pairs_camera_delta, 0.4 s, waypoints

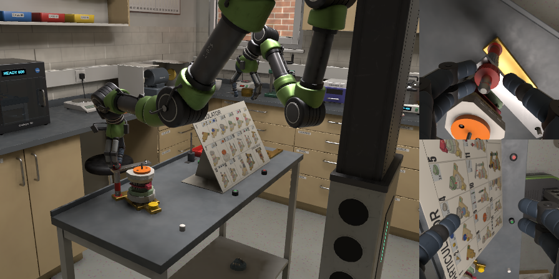R 140 -177 1478, -2 96 29, 86 17 -49, 61, tips 0 -40 146, 12 39 147, -12 38 147. L -316 77 1277, -4 98 18, 14 -17 98, 28, tips 0 23 145, 12 -22 147, -12 -21 147. Base. Camera 590, 2 -96 -29

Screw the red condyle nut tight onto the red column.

R: position x=+0 y=+0 z=+0 grip=+1 thumb thumb_x=+0 thumb_y=+0 thumb_z=+0 index index_x=+0 index_y=+0 index_z=+0 middle middle_x=+0 middle_y=+0 middle_z=+0 | L: position x=+1 y=+0 z=+0 rotation rx=-0.3 ry=+12.4 rz=+3.9 grip=-10 thumb thumb_x=+0 thumb_y=-5 thumb_z=+0 index index_x=+0 index_y=+5 index_z=+0 middle middle_x=+0 middle_y=+5 middle_z=+0 | base forward=+0 left=+0 turn_left=+0.0
